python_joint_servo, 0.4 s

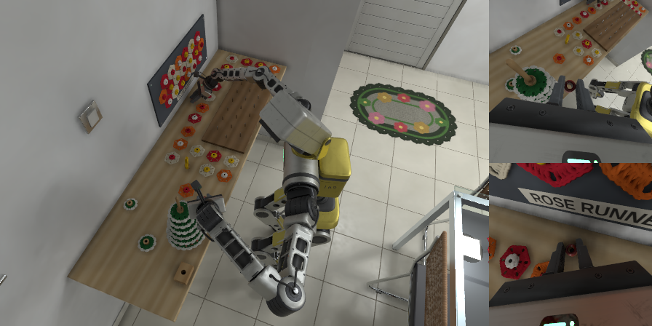R joints 77 60 -109 40 -22 37 -70, 585 -555 22, 68 19 -71, 26 -96 0, 22. L joints 144 77 -122 119 132 -64 149, 379 201 314, 24 -66 -71, -94 -34 0, 22. Torso joints 354. Base. Camera 225 714 1288, 3 -57 -82, -100 -9 3
right.servo_j([1.337, 1.051, -1.909, 0.697, -0.390, 0.653, -1.224])
right.gripper.move(0.022)
left.servo_j([2.517, 1.348, -2.124, 2.082, 2.310, -1.114, 2.593])
left.gripper.move(0.022)
torso.move(0.354)
base.move(0.000, 0.000, 0.000)

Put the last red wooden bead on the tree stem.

right.servo_j([1.359, 1.069, -1.920, 0.729, -0.409, 0.642, -1.208])
right.gripper.move(0.018)
left.gripper.move(0.019)
